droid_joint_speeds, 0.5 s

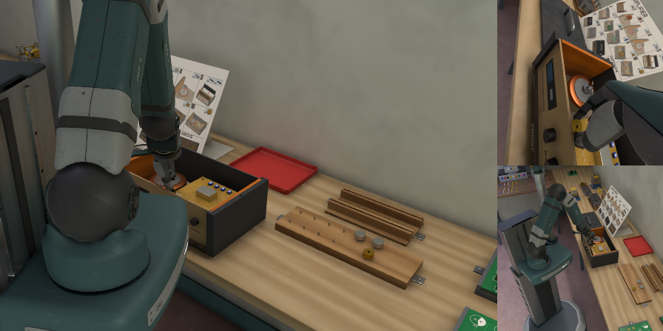R joints -94 31 128 -11 -15, 19 457 86, 16 -6 -98, -28 95 -10, 11, tips 9 27 124, 17 61 125, 6 44 70. Torso joints 649. Base. Camera 334 -535 722, -11 87 -48, 99 16 5

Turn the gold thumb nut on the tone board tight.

[0.00, 0.00, 0.00, 0.00, 0.00, 0.91, -0.032, 0.009, -0.001, 0.032, -0.009, -0.001, 0.000, 0.000, 0.000, 0.000, 0.000, 0.000, 0.000]
